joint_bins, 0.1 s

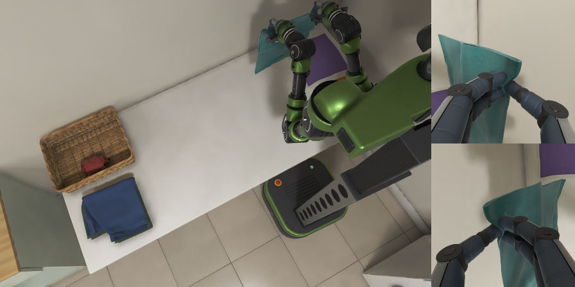R joints -20 11 134 -24 -63 -167, 605 -113 477, 70 -2 -71, -71 2 -70, 0, tips 0 -11 145, 12 3 146, -12 3 146. L joints -22 11 133 -27 -63 -165, 605 102 476, 71 3 -71, 71 3 71, 0, tips 0 10 145, 12 -3 146, -12 -4 146. Torso joints 744. Base. Camera -170 678 1560, 34 -12 -93, -41 -91 -3

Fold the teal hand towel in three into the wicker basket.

128 128 128 128 128 128 0 128 128 128 128 128 128 128 128 128 128 128 128 128 128 128 0 128 128 128 128 128 128 128 128 128 128 128 128 128
